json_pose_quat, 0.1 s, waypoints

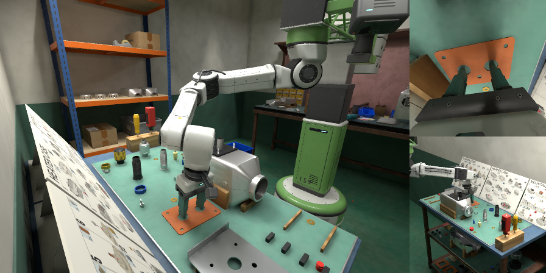R 833 -51 27, -1 -17 -99, 100 -7 0, 52. Base. Camera 1142 332 407, -65 -70 -30, -74 68 2
{"arm": {"position": [0.833, -0.051, 0.027], "rotation": [0.058, 0.729, 0.679, -0.063], "gripper": 0.052}, "base": [0.000, 0.000, 0.000]}

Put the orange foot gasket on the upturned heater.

{"arm": {"position": [0.833, -0.048, 0.022], "rotation": [0.053, 0.730, 0.679, -0.055]}}
